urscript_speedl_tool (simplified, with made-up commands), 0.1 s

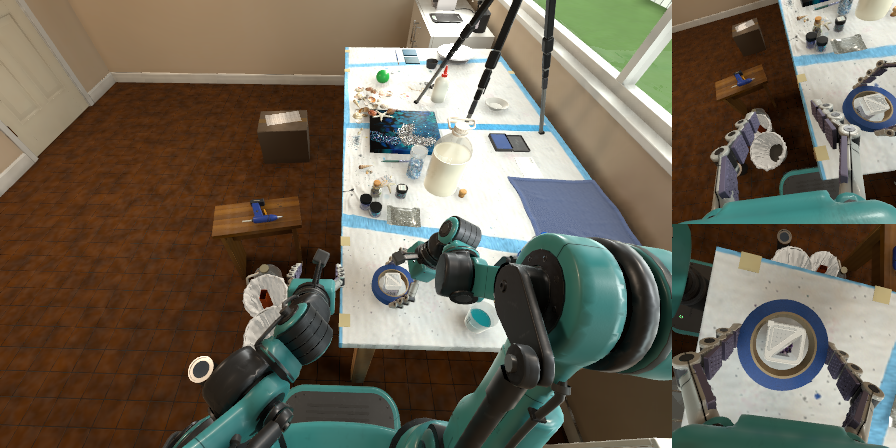R 149 731 368, -42 91 1, 3 0 100, 108. L -41 596 336, 2 64 76, 100 0 -3, 78. Camera 787, 0 78 62, 100 0 0

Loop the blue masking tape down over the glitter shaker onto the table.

right: speedl(in_tool([-0.031, 0.001, 0.066, 0.00, 0.00, 0.00]), a=5)
right: rq_move(29)
left: speedl(in_tool([0.000, 0.000, 0.000, 0.00, 0.00, 0.00]), a=5)
left: rq_move(83)
